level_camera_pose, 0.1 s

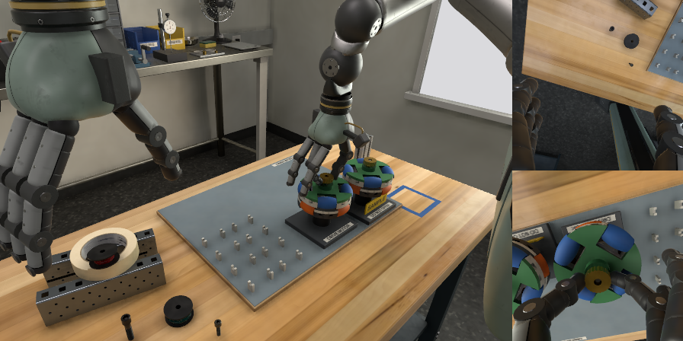R 153 367 638, 0 100 0, -87 0 -50, 24, tips 0 -21 145, 23 78 145, 0 20 147, -23 77 145. L -135 175 262, 0 100 0, 58 0 81, 126, tips 0 76 145, 23 -74 147, 0 -74 147, -23 -74 147. Base. Camera 513, 0 49 87, 100 0 0
R538592409500600500413500450024t500500500i500500500m500500500r500500500 L466544315500600500558500581126t500500500i500500500m500500500r500500500 B500500500

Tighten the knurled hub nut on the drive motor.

R538592410499600500400499493009t500512496i500501499m500481493 L466544316
